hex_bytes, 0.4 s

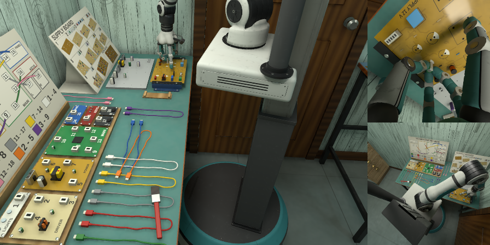R -77 628 1322, 0 100 -1, -100 0 7, 6, tips 0 -11 145, 89 -29 145, 7 10 146, -6 8 146, -92 -30 144. Base. Camera 1461, 1 62 78, 100 -1 0

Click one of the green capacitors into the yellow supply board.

808803830800800800FFF80080080080080080080080080080C7FB7F2800800800800800800
